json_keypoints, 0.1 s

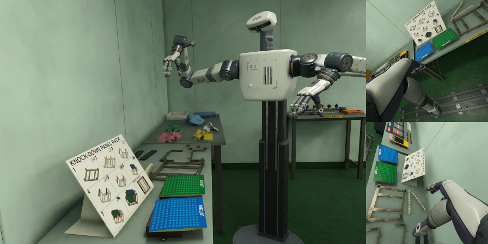R 327 -449 1360, 0 1 -100, 100 -3 0, 96, tips 15 -12 123, 23 106 124, 6 106 125, -10 40 66, -21 39 60. L 476 294 1175, 0 -1 -100, -64 77 0, 96, tips 15 12 123, 21 -106 124, 4 -106 125, -13 -107 122, -28 -104 102. Base. Camera 1575 488 1336, -80 -57 -16, -57 82 -5
{"right": {"points": [327.3, -450.3, 1480.1, 269.0, -447.7, 1360.3, 384.9, -450.6, 1359.9], "thumb": [15.0, -12.3, 123.0], "index": [23.2, 105.5, 124.3], "middle": [6.1, 106.3, 125.3], "ring": [-9.7, 39.8, 66.3], "little": [-21.5, 39.0, 59.9]}, "left": {"points": [476.2, 295.1, 1294.7, 439.3, 339.0, 1174.4, 513.5, 249.9, 1175.0], "thumb": [15.1, 12.0, 123.1], "index": [21.1, -105.7, 124.2], "middle": [4.0, -106.2, 125.3], "ring": [-12.5, -106.9, 121.5], "little": [-28.1, -104.4, 102.2]}, "base": [0.0, 0.0, 0.000]}

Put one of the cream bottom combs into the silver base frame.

{"right": {"points": [334.8, -465.2, 1470.9, 276.8, -454.5, 1351.3, 392.2, -465.6, 1350.6], "thumb": [14.9, -12.0, 123.1], "index": [23.1, 105.6, 124.3], "middle": [5.9, 106.3, 125.3], "ring": [-9.8, 39.8, 66.1], "little": [-21.3, 39.0, 59.9]}, "left": {"points": [476.5, 294.8, 1294.7, 439.5, 338.7, 1174.4, 513.7, 249.6, 1175.0]}, "base": [0.1, 0.1, 0.000]}
